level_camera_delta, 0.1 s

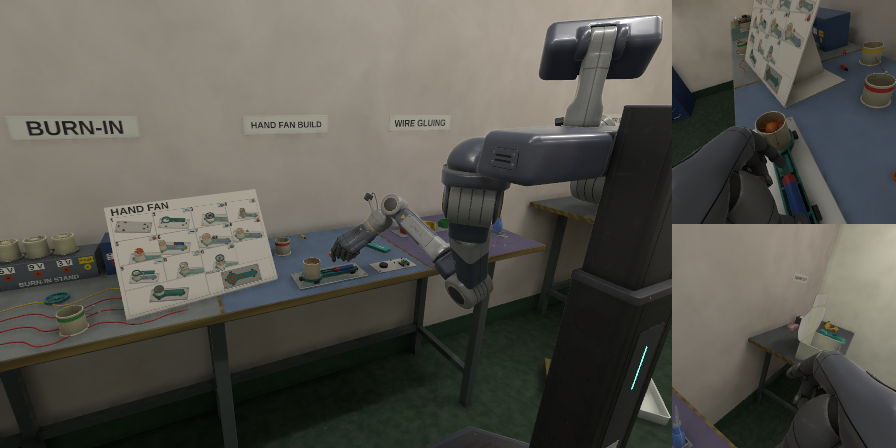R 802 201 1220, -8 85 52, 72 -31 62, 72, tips 15 -12 123, 16 104 124, 5 46 85, -11 41 84, -22 43 89. L 32 470 1041, -18 91 38, 90 0 43, 37, tips 15 -11 124, 15 -82 126, 7 -44 74, -10 -40 66, -21 -39 60. Base. Camera 533, 0 32 95, 100 -1 0

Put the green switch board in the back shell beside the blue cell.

R500500500500500500499t500500500i499501500m501497490r500499483l501496472 L500500500500500500501t500500500i500500500m500500500r500500500l500500500 B500500500
